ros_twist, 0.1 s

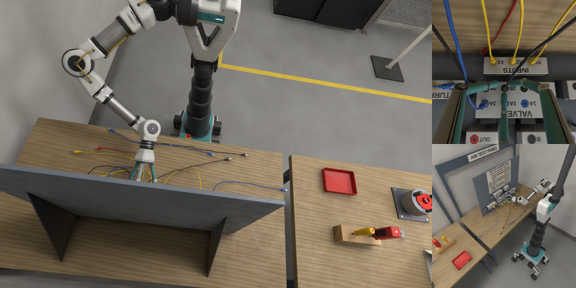R 683 -188 921, 93 1 -38, 18 87 46, 27, tips 0 -19 199, 17 10 199, -18 10 199. Base. Camera 911 23 1964, -45 7 -89, -10 99 13

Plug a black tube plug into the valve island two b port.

twist: {linear: {x: -0.013, y: -0.002, z: -0.006}, angular: {x: 0.06, y: -0.25, z: 0.05}}
gripper: {position: 0.026}
thumb: {thumb_x: 0.000, thumb_y: 0.000, thumb_z: 0.000}
index: {index_x: 0.000, index_y: 0.000, index_z: 0.000}
middle: {middle_x: 0.000, middle_y: 0.000, middle_z: 0.000}
cmd_vel: {linear: {x: 0.000, y: 0.000}, angular: {z: 0.00}}
